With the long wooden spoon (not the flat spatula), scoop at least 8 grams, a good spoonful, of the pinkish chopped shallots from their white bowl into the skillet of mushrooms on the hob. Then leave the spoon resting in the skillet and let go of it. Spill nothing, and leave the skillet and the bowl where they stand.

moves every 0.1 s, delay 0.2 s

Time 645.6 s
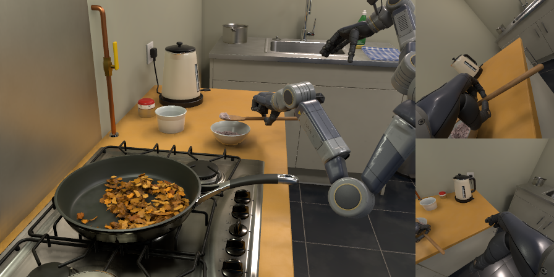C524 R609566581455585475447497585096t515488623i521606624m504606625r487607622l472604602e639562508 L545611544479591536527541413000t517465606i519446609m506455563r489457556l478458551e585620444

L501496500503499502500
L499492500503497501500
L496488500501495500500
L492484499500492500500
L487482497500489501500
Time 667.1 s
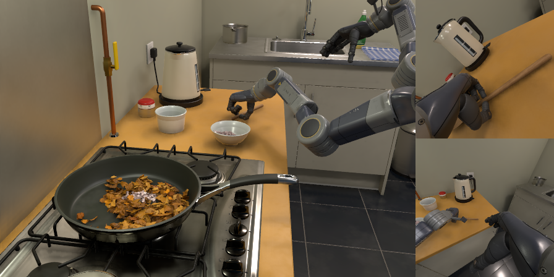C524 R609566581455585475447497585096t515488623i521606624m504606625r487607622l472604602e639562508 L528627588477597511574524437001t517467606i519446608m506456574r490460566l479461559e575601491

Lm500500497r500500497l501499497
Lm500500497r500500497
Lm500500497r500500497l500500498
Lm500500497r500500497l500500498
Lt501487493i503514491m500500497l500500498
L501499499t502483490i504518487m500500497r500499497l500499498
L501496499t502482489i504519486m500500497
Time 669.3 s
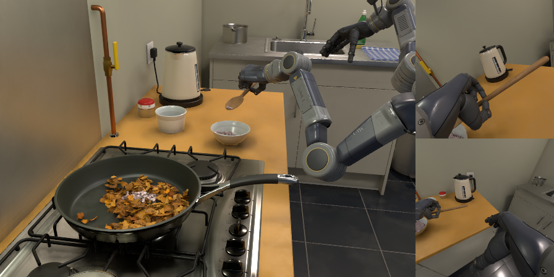C524 R609566581455585475447497585096t515488623i521606624m504606625r487607622l472604602e639562508 L534593566483585550580541456000t518465606i519446608m507455563r490458556l478459551e576612471

L502484486514499489500e504505491
L500486487514500489500
L499487488514500489500
L499488489514500489500
L499489490513500490500
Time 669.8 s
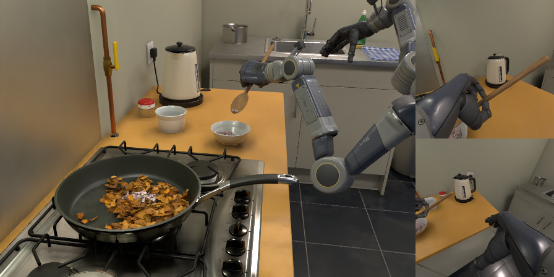C524 R609566581455585475447497585096t515488623i521606624m504606625r487607622l472604602e639562508 L535584558497570571588536468000t518465606i519446608m507455563r490458556l478459551e580617465

L499492492510501492500
L499494494508500493500
L499496496506500495500
L500497498504500497500
L501498499
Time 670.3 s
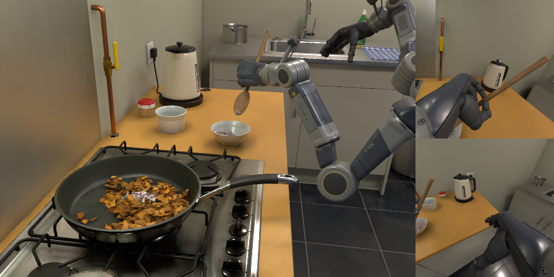C524 R609566581455585475447497585096t515488623i521606624m504606625r487607622l472604602e639562508 L534578554508553585593526475000t518465606i519446608m507455563r490458556l478459551e583620463

hold
hold
hold
hold
hold
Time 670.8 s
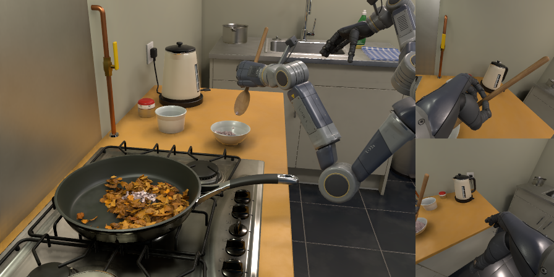C524 R609566581455585475447497585096t515488623i521606624m504606625r487607622l472604602e639562508 L534578554510549586594524476000t518465606i519446608m507455563r490458556l478459551e584621463

hold
hold
hold
L502503500501500500500
L502508500502501499500
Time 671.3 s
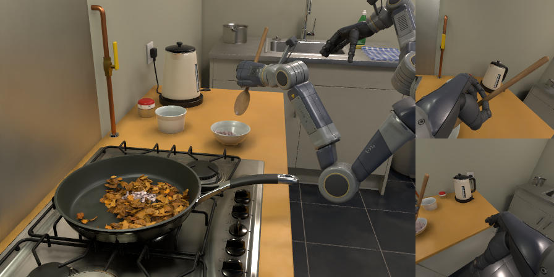C524 R609566581455585475447497585096t515488623i521606624m504606625r487607622l472604602e639562508 L533578554510549586594524476000t518465606i519446608m507455563r490458556l478459551e584621463

L501514499504503498500
L499518499506504497500i505521484r499499499
L498521497507504496500
L497522496507503496500
L497522496505502497500
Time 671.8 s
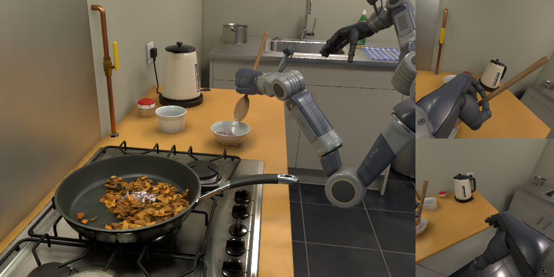C524 R609566581455585475447497585096t515488623i521606624m504606625r487607622l472604602e639562508 L533583554514544589594523474000t518465606i519446608m507455563r490458556l478459551e589624461

L499520497501501500500
L501517499495500504500
L503514501491500507500
L504512502489500509500
L504510502488500510500e495498498
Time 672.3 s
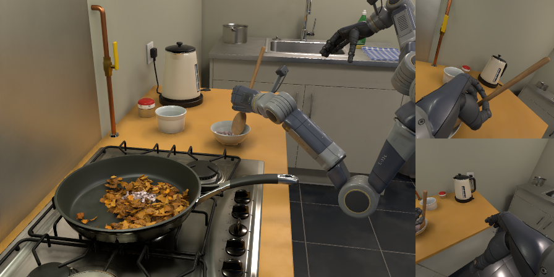C524 R609566581455585475447497585096t515488623i521606624m504606625r487607622l472604602e639562508 L532595552518540590593522472000t518466607i519446609m507455563r489457556l478458551e596628459

L503510502487500510500e494498498
L502510500488499510500e496498499
L501511499488500510500
L499512497488500510500
L498511496488500510500
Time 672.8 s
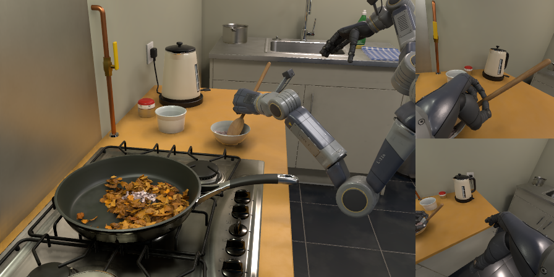C524 R609566581455585475447497585096t515488623i521606624m504606625r487607622l472604602e639562508 L532602553508561579589532466000t517466606i519446609m507455563r489457556l478458551e595628458

L498509496488500510500
L498506496488500510500t502481489i505521483
L499504497488500510500
L501503499488500509500
L503503501488500509500
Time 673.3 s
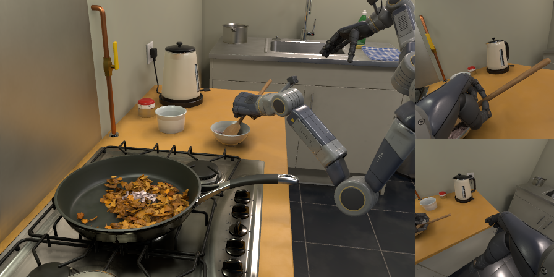C524 R609566581455585475447497585096t515488623i521606624m504606625r487607622l472604602e639562508 L530609550495578562582539458000t518466607i519447609m507455563r489457556l478458551e593627458

L504502503488500510500
L505502504488500510500
L506503505488500510500
L506502505488500510500
L506499505489500510500
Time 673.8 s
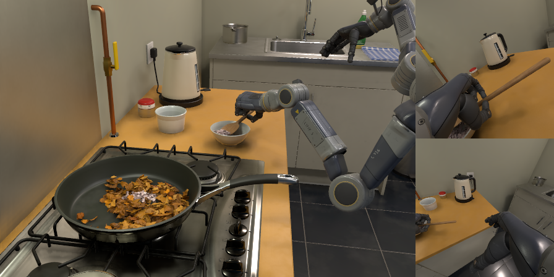C524 R609566581455585475447497585096t515488623i521606624m504606625r487607622l472604602e639562508 L530611550480588543574543448000t518466607i519447609m507455563r489457556l478458551e591625460

L505497504490500509500
L505495504492500506500
L503494502495500504500
L502495501498500502500
hold
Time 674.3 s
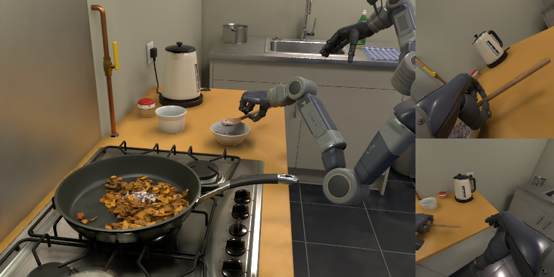C524 R609566581455585475447497585096t515488623i521606624m504606625r487607622l472604602e639562508 L532611552465590526567543440000t518466607i519447609m507455563r489457556l478458551e588623463

hold
hold
hold
hold
L501497499500499500500
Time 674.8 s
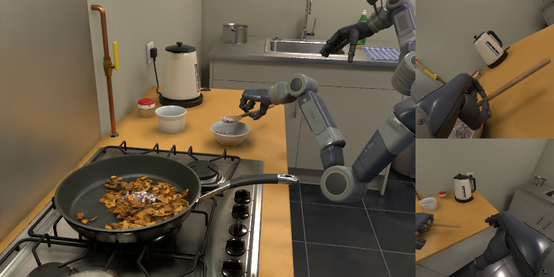C524 R609566581455585475447497585096t515488623i521606624m504606625r487607622l472604602e639562508 L532610553463590524566543439000t518466607i519447609m507455563r489457556l478458551e587623464

L499494499500498499500
L496489497500497500500e489492503
L493486495499496500500
L489483492500494500500
L485481488500492500500
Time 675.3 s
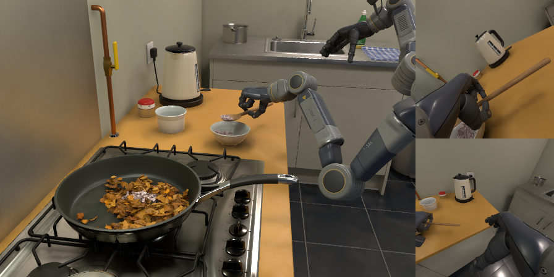C524 R609566581455585475447497585096t515488623i521606624m504606625r487607622l472604602e639562508 L531608552463590523568543441000t518466607i519447609m507455563r489457556l478458551e585621465

L479480482500490500500
L474481477500489500500
L470483472500487500500t501481489i505521482
L466485468500486501500
L464488466500486501500e488489493
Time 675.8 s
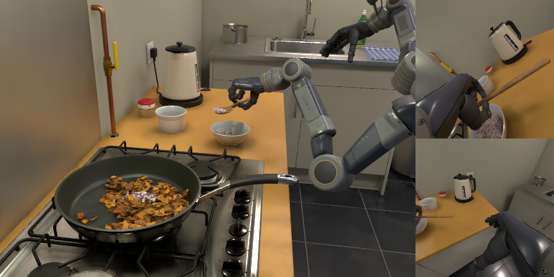C524 R609566581455585475447497585096t515488623i521606624m504606625r487607622l472604602e639562508 L522600545461590518576543451000t518466607i519447609m507455563r489457556l478458551e578616467

L464491465500486500500
L464493463500486500500
L464494463500486500500
L464495463500487501500
L465497462500487501500e491490492
